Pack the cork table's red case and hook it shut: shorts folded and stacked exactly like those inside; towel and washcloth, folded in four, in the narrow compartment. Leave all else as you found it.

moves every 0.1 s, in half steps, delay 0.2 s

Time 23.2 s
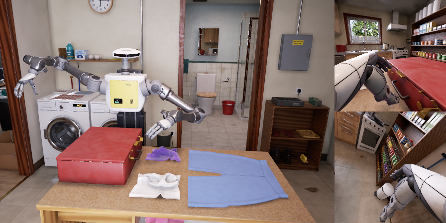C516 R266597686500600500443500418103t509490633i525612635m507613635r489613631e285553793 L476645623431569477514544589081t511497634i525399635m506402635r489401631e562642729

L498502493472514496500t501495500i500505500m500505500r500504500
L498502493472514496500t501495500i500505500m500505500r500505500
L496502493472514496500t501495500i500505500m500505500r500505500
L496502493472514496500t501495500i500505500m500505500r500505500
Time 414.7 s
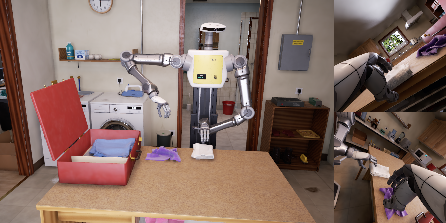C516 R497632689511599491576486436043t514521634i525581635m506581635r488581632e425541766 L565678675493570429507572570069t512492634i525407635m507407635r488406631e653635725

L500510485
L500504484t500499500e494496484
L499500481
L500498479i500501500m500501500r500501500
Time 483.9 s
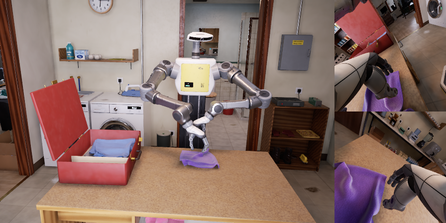C516 R545657605499600499596500471047t513519634i525582635m506583635r489583632e467587678 L550657658495600501600505508047t513481634i525418636m507417636r488417631e662598680

R467490505 L482490503501500498500
hold
L501498502
hold
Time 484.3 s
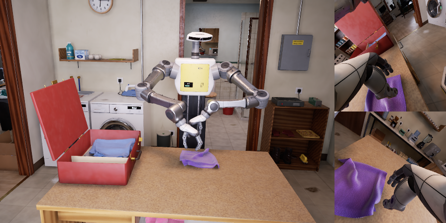C516 R538655606500600499596499472047t513519634i525582635m506583635r489583632e462587680 L546655658497600501600503508047t513481634i525418636m507417636r488417631e659598678

R499498504 L499500502
R491502502 L489510501500502500500
R483506502r500499500 L480520499500504500500t500499500i500501500m500501500r500501500
R481508501t500501500m500499500 L474526497499506498500
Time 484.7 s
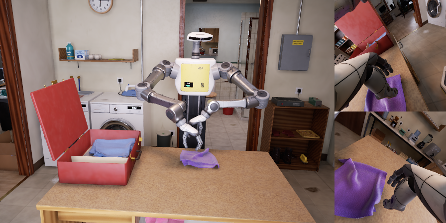C516 R538655606500600499596500472047t513519634i525582635m506583635r489583632e462587680 L546656658497600501600503508047t513481634i525418636m507417636r488417631e658598678

R480506499502500501500i500499500 L474526497t500499500
R482506499t500504500i500498500m500499500 L474526497499504498500
R481506501t500501500i500499500 L476526497501506498500
R481508501 L476526496498506499500
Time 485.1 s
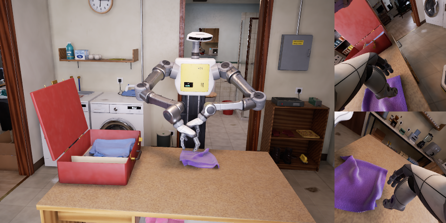C516 R534657605500600500596500472045t514520634i525582635m506582635r489582632e461587681 L541661657498600501600502505045t514480634i525418636m507418636r488418631e653600677

R479508500r500499500 L476526497498504499500i500501500m500501500r500501500
R481508501m500499500 L475526499499504498500t500499500
R483506502 L480524499501504498500
R484504500 L484524498500504500500
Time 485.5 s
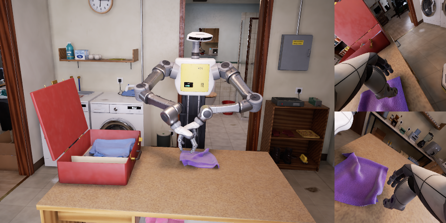C516 R530659605500600500596500472044t514521634i525581635m506581635r489582632e460588682 L536668656499600500600501500044t514480634i525419636m507419636r488418631e645603675

R485502500 L490524499
R487500501 L491522502
R487500501 L493522502
R487500501 L493522502
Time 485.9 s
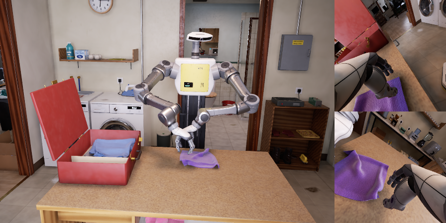C516 R527660605500600500596500472044t514521634i525581635m506581635r489581632e459589682 L533673655500600501600500499044t514479634i525419636m507419636r488419631e641605675

R489500501 L495522503
R489500501e506498493 L496522501
R489502501e505496495 L496520501
R493500502 L498512501
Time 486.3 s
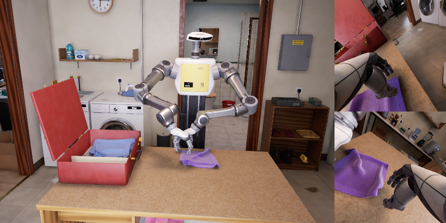C516 R525661604500600500596500472044t514521634i525581635m506581635r489581632e458589683 L532677655500600501600500499044t514479634i525419636m507419636r488419631e640608675

hold
hold
hold
hold
L499500502
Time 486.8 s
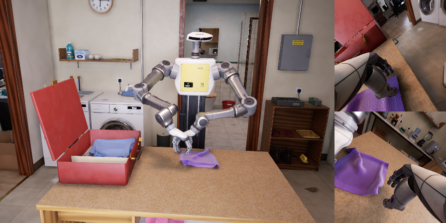C516 R524661604500600500596500472044t514521634i525581635m506581635r489581632e457588683 L531679655499600500600501499044t514479634i525419636m507419636r488419631e639609676

L499502502
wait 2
L501500502
L501502502
hold
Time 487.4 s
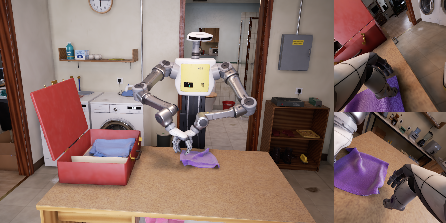C516 R524661604500600500596500472044t514521634i525581635m506581635r489581632e457588683 L531680655499600500600501499044t514479634i525419636m507419636r488419631e638609676

hold
L499500502
L499502502
hold
L501500502
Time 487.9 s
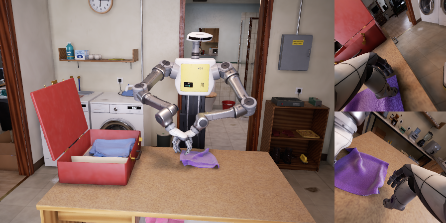C516 R524661604500600500596500472044t514521634i525581635m506581635r489581632e457588683 L531681655499600500600501499044t514479634i525419636m507419636r488419631e638610676

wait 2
Lt500499500i500501500m500501500r500503500
L501502502t500494499i500504499m500502499r500506500
Lt500499500i500502500m500502500r500501500
Lt501496500i500503500m500503500r500501500
Lt501489498i499506499m500503499r500503500
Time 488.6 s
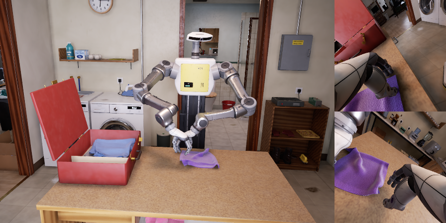C516 R524661604500600500596500472044t514521634i525581635m506581635r489581632e457588683 L531681655500600500600500499041t514478634i525422635m507421635r488423631e638610676

Lt500499500i500501500m500501500r500501500
Lt500499500i500501500r500501500
Lt500495500i500503500m500502500r500503500
L499502502t501489498i500506499m500504499r500505500
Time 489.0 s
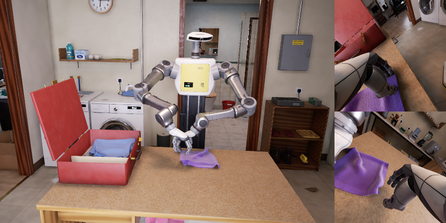C516 R524661604500600500596500472044t514521634i525581635m506581635r489581632e457588683 L531681655500600500600500499034t515474633i525425635m507423635r488424631e638610676

Lt501489498i500506499m500504499r500505500
Lt501486496i499507498m500505499r500504500
Lt500491498i499505499r500503500
Lt500488497i499506498m500505499r500503500
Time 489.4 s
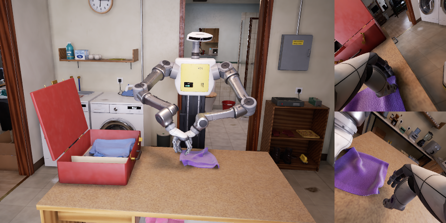C516 R524661604500600500596500472044t514521634i525581635m506581635r489581632e457588683 L531681655500600500600500499022t516467632i525431634m507427634r488429631e638610676

Lt500492498i500504499
L501502502t499496499i500502500m500503500r500503500
Lt498502502r500503500
Lt498505502i501498501m500500501r500503500
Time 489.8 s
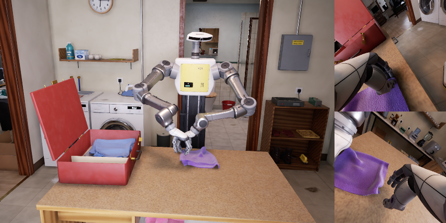C516 R524661604500600500596500472044t514521634i525581635m506581635r489581632e457588683 L531681655500600500600500499006t518457630i524437632m507431633r489432631e638610676

Lt498506503i501498502m500500501r500503500
L501502502t498507503
Lt498507502i500499501r500502500
L504504501r500501500
L504504501t498508502i500498500r500497500
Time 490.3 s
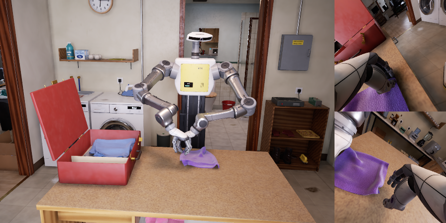C516 R523661604500600500596500472044t514521634i525581635m506581635r489581632e457588683 L531681655499600500600501499009t517459632i525435635m507432635r489436631e638610677

Lt498509502i500496500m500498500r500494500
Lt498510503i500496501m500498501r500493500
Lt499508503i500499501m500501501r500497500
Lt499504502i500501500m500501500r500503500
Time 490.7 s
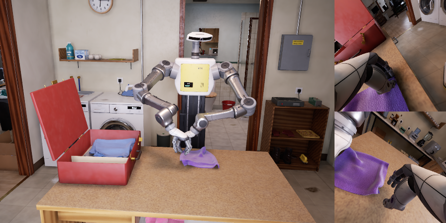C516 R523661604500600500596500472044t514521634i525581635m506581635r489581632e457588683 L531681655499600500600501499012t517460632i525432635m507431635r489432631e638610676

Lt500497500i500505499m500503499r500506500
Lt500495499i500506498m500503499r500506500
Lt500491497i499507498m500504499
Lt500490497i499506498m500504499r500502500
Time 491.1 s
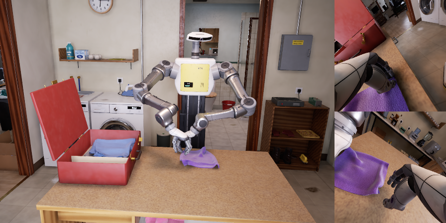C516 R524661604500600500596500472044t514521634i525581635m506581635r489581632e458588683 L531681655499600500600501499007t517458632i525436634m507433635r489436631e638610676

Lt501483493i499509497m500506498
Lt502479491i499511496m499507497r500501500
Lt503470485i498517493m499510496r500502500
Lt503470484
Lt504468482i497519491m500511495r500502500
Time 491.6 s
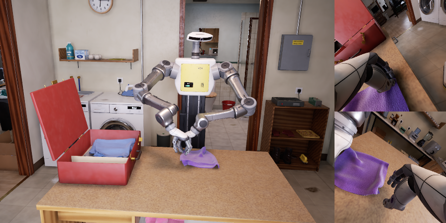C516 R524661604500600500596500472044t514521634i525581635m506581635r489581632e458588682 L531681655500600500600500499002t518455632i525439634m506436634r489438631e638610676

Lt504467481i496520491m500512495
Lt504467481r500502500
Lt504466481m499513495
Lt504465481m499514495r500502500
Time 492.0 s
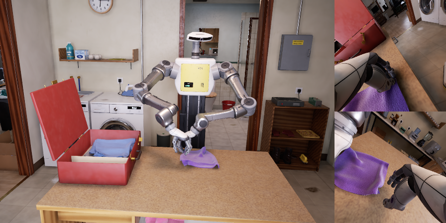C516 R524661604500600500596500472044t514521634i525581635m506581635r489581632e458588683 L531681655500600500600500499001t518455632i528441634m507436635r489440631e638610676

Lt504465480i493519491
Lt505464480m500514494
Lt505464480i493520491r500501500
Lt505464480
Lt505464480i493521490m499514494r500501500
Lt505463479r500502500
L501496504t505463479
L500494506t505463479m498515494
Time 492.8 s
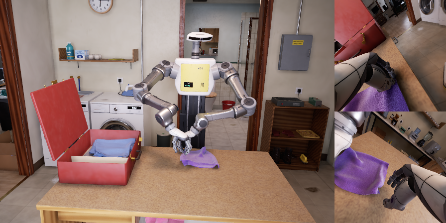C516 R524661604500600500596500472044t514521634i525581635m506581635r489581632e457588683 L531681655499600500600501499000t518456633i529442634m507437635r489443632e638610676

L500492508t505462479i492519491
L499488510498500499500t505462479
L497484512t505462478i492520490m500515493r500501500
L495484511t505462478i492522489
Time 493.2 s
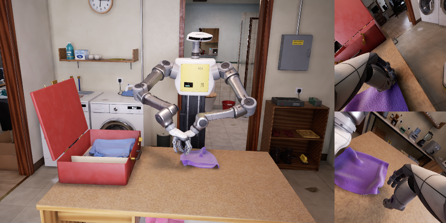C516 R524661604500600500596500472044t514521634i525581635m506581635r489581632e457588683 L531680656500600500600500499000t518455633i528441635m505438636r489444632e639610677

L495484511t505463479
L494486515t505463479
L493488517t505463479
L493490519t505463479
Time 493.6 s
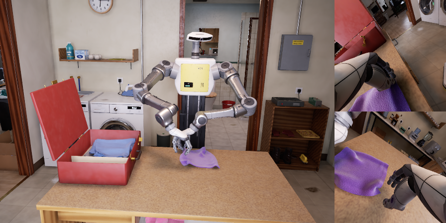C516 R524661604500600500596500472044t514521634i525581635m506581635r489581632e457588683 L530677658500600500600500499000t518454633i526441635m507438636r489445632e639610676

L492490521501502498500t505463478
L490490520t505463478
L490488520500502500500t505463478
L491490518t505463478
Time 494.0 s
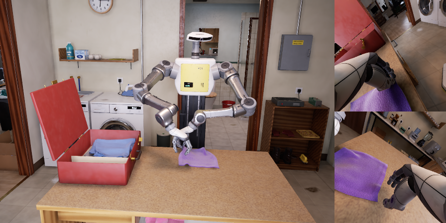C516 R524661604500600500596500472044t514521634i525581635m506581635r489581632e457588683 L528675662501600500600499498000t518454633i527441635m507438636r489445632e638610676

L492490521500502500500t505463478
L492490521t505463478
L493488519500502500500t505463478
L491490518t505463478
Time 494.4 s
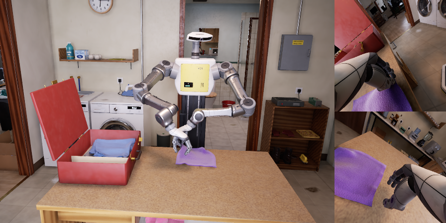C516 R524661604500600500596500472044t514521634i525581635m506581635r489581632e457588683 L526673665500600500600500497000t518454633i527441635m507438636r489445632e637611677

L490490520500502500500t505463478
L492490521t505463478
L492490521500502500500t505463478
L490490520t505463478
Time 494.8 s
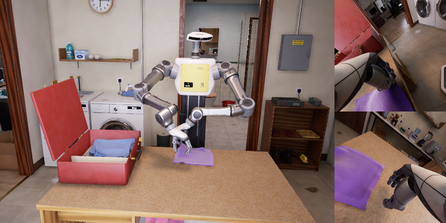C516 R524661604500600500596500472044t514521634i525581635m506581635r489581632e457588683 L524671669500600500600500496000t518454633i526441635m507438636r489445632e636611677

L490488520500502500500t505463478
L493488519t505463478
L494492515500502500500t505463478
Lt505463478
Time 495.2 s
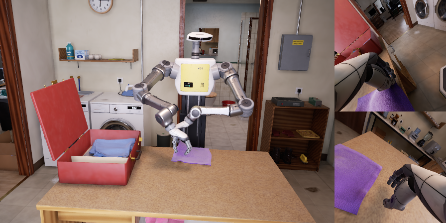C516 R524661604500600500596500472044t514521634i525581635m506581635r489581632e457588683 L522670672500600500600500495000t518454633i526441635m507438636r489445632e634612677

Lt505463478
L501498502t505463478
Lt505463478
Lt505463478
Lt505463478
R498500508 Lt505463478
R490506520500498500500 Lt505463478
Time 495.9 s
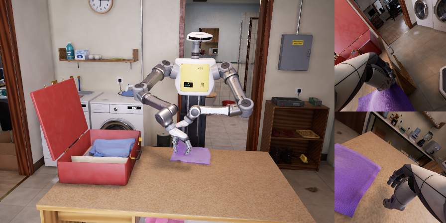C516 R524661604500600500596500472044t514521634i525581635m506581635r489581632e457588683 L522669673500600500600500494000t518454633i526441635m507438636r489445632e634612677

R483512533499496498500 Lt505463478
R479516538499496498500 Lt505463478
R479516538499496498500 Lt505463478
R480514536501496498500 Lt505463478
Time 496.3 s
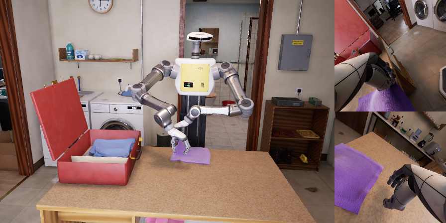C516 R521663609501600499597499474044t514521634i525581635m506581635r489581632e452590686 L522669673500600500600500494000t518454633i526441635m507438636r489445632e634612677

R482516534501496496500 Lt505463478
R484516535499494496500 Lt505463478
R484516535 Lt505463478
R483516533499496498500 Lt505463478
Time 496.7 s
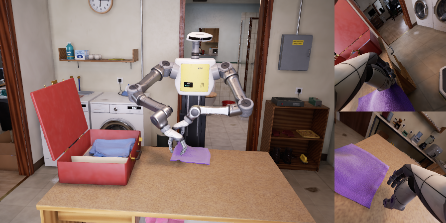C516 R517667616503600499597496478044t514521634i525581635m506581635r489581632e446593691 L522669673500600500600500494000t518454633i526441635m507438636r489445632e634612677

R486518529501496498500 Lt505463478
R490518522 Lt505463478
R495520517500496500500 Lt505463478
R498520514 Lt505463478
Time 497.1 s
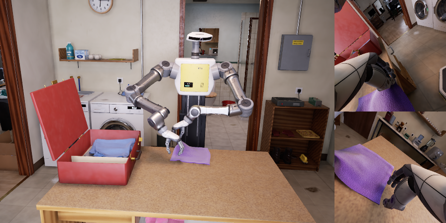C516 R514671621505600499598495480044t514521634i525581635m506581635r489581632e442595695 L522669673500600500600500494000t518454633i526441635m507438636r489445632e634612677

R501522513500498500500 Lt505463478
R499522510500498500500e509508496 Lt505463478
R499522510 Lt505463478
R499520510500498500500 Lt505463478
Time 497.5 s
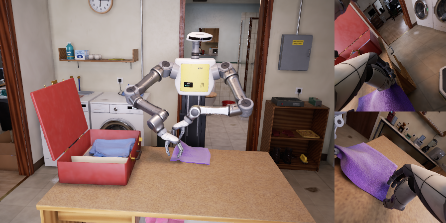C516 R513676624505600499598495482044t514521634i525581635m506581635r489581632e442597696 L522669673500600500600500494000t518454633i526441635m507438636r489445632e634612677

R499518510 Lt505463478
R500508506 Lt505463478
Lt505463478
Lt505463478
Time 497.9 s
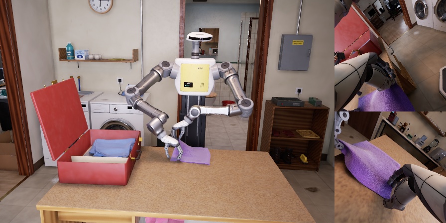C516 R513680625505600499598495483044t514521634i525581635m506581635r489581632e443599697 L522669673500600500600500494000t518454633i526441635m507438636r489445632e634612677

Lt505463478
Lt505463478
R501502502 Lt505463478
R501504502 Lt505463478
R501506502 Lt505463478
R502504501 Lt505463478
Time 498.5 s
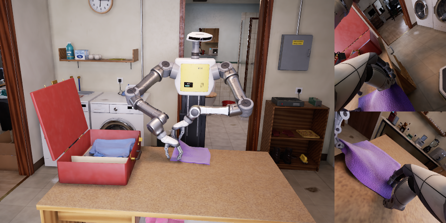C516 R513680625505600499598495483044t514521634i525581635m506581635r489581632e443599697 L522669673500600500600500494000t518454633i526441635m507438636r489445632e634612677

R501506502 Lt505463478
R503506503 Lt505463478
R503506503 Lt505463478
Lt505463478
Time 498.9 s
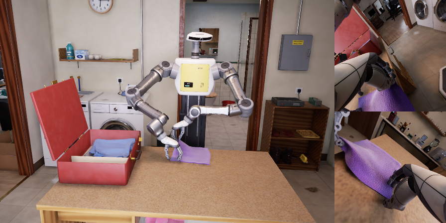C516 R513681625505600499598495483044t514521634i525581635m506580635r489581632e443600697 L522669673500600500600500494000t518454633i526441635m507438636r489445632e634612677

R501506502i500500501 Lt505463478
Rm500501500 Lt505463478
Lt505463478
R501504502500498500500t500501501 Lt505463478
Lt505463478
R501506502500500500500 Lt505463478
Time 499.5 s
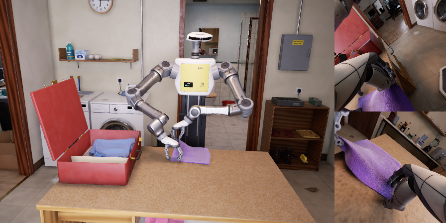C516 R513681625505600499598495483043t514520634i525580636m506580635r489581632e444600696 L522669673500600500600500494000t518454633i526441635m507438636r489445632e634612677

Rt500501500i500500499 Lt505463478
Lt505463478
R501506502t500502500i500499500r500497500 Lt505463478
R501504502t501506499i500496500m500499500r500494500 Lt505463478
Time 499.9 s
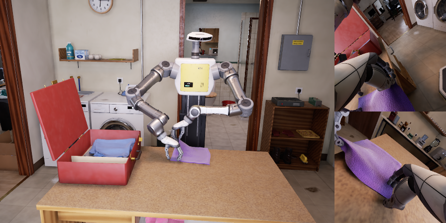C516 R513681625504600499598496483043t514521634i525581635m506580635r489581632e444600696 L522669673500600500600500494000t518454633i526441635m507438636r489445632e634612677

Rt501515497i499491499m500497499r500494500 Lt505463478
Rt502527494i499485497m500493499 Lt505463478
Rt502528492i499484496m500492498r500498500 Lt505463478
Rt500512497i499490498r500496500 Lt505463478
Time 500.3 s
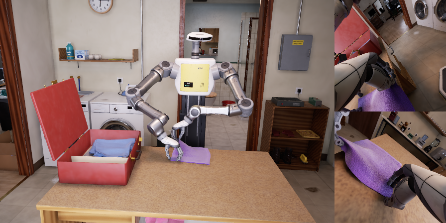C516 R513681625505600499598495483024t516535632i524574635m506577634r489575632e444600696 L522669673500600500600500494000t518454633i526441635m507438636r489445632e634612677

R499502504t498499501i500496500m500497500r500494500 Lt505463478
R499504504t498494502i500498500m500499501 Lt505463478
Rt498494502i500498500r500496500 Lt505463478
R499506504t498494502i500499501m500500501 Lt505463478
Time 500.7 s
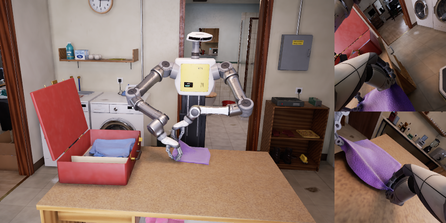C516 R513682625505600499598495483012t517542631i524568634m506572634r489569632e444600696 L522669673500600500600500494000t518454633i526441635m507438636r489445632e634612677

Rt498495502i500500501 Lt505463478
Rt499496501i500501501r500499500 Lt505463478
Rm500501501 Lt505463478
Rt499495501i501503501m500502501r500503500 Lt505463478
Rt499493501i501505501r500507500 Lt505463478
Rt499492501i501506501m500503501r500507500 Lt505463478
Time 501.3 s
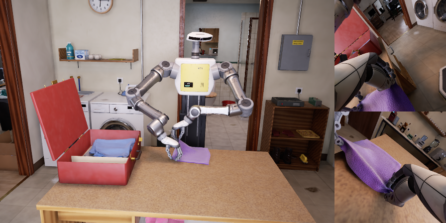C516 R513682625505600499598495483018t516535633i524568635m506571634r489567632e444600697 L522669673500600500600500494000t518454633i526441635m507438636r489445632e634612677

R499506504t499492501i501507501m500503501 Lt505463478
Rt499492501i501507501m500503501 Lt505463478
Rt499494501i501505501m500501501r500499500 Lt505463478
Rt499495502m500500501r500498500 Lt505463478
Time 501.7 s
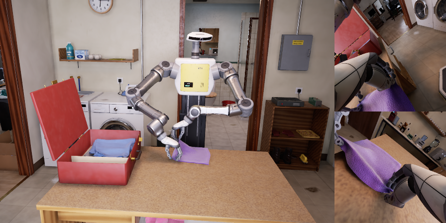C516 R513681625505600499598495483023t516532633i524570635m506572635r489574632e444600697 L522669673500600500600500494000t518454633i526441635m507438636r489445632e634612677

Rt500499501i500500501m500499501r500496500 Lt505463478
R501504504t500501500r500495500 Lt505463478
Rt501510498i499494499m500497499r500495500 Lt505463478
R499506504t502520494i499489497m500494498r500496500 Lt505463478
R499506504t502519494i499488496m500493498 Lt505463478
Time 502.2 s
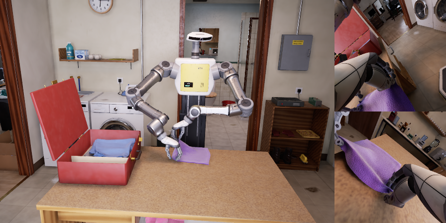C516 R513681625505600499598495483023t515531634i525571635m506572635r489569632e444600696 L522669673500600500600500494000t518454633i526441635m507438636r489445632e634612677

Rt498491503i501502501m500501501r500503500 Lt505463478
Rm500501501r500502500 Lt505463478
Rt498496502i500501501r500498500 Lt505463478
R499506504t501511497i499495499m500497500r500495500 Lt505463478
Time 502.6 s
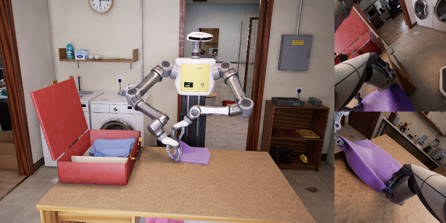C516 R513682625505600499598495483011t517539633i524566634m507568634r489568632e444600697 L522669673500600500600500494000t518454633i526441635m507438636r489445632e634612677

Rt499496501i500501501m500499501r500500499 Lt505463478
Rt499496502i501500501m500499501r500500499 Lt505463478
Rt499498501i500501500m500501500r500499500 Lt505463478
Rt501511497i500495498m500497499r500496500 Lt505463478
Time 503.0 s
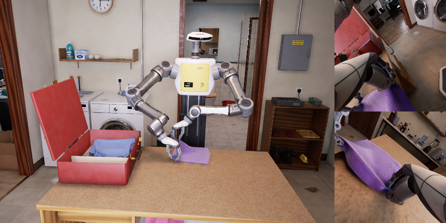C516 R513681625505600499598495483011t517538633i524566635m507567635r489566631e444600697 L522669673500600500600500494000t518454633i526441635m507438636r489445632e634612677

Rt502518494i499491497m500495498 Lt505463478
Rt502522491i498487496m500493498 Lt505463478
Rt502521490i498486495m499493498 Lt505463478
Rt503529484i498481492m499490496r500499500 Lt505463478
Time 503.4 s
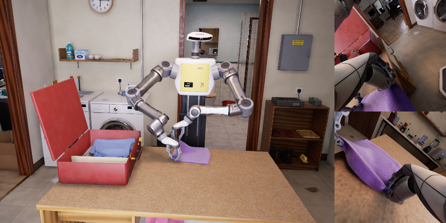C516 R513682625505600499598495483003t518546632i525565634m507566634r489563631e444600697 L522669673500600500600500494000t518454633i526441635m507438636r489445632e634612677

Rt503530483i498479491m499490496 Lt505463478
Rt503530483i497479491m500490496 Lt505463478
Rt503530482m500490496r500499500 Lt505463478
Rt503530482i495478491m500489496r500498501 Lt505463478
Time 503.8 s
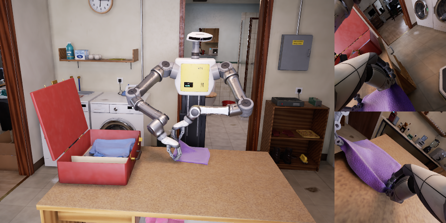C516 R513682625505600499598495483000t518548631i526564634m506564634r489562631e444600697 L522669673500600500600500494000t518454633i526441635m507438636r489445632e634612677

Rt503530482 Lt505463478
Rt504530482 Lt505463478
R497508503t504531482i494478491m499489496r500499500 Lt505463478
Rt504531482 Lt505463478
Rt504532482i495478490 Lt505463478
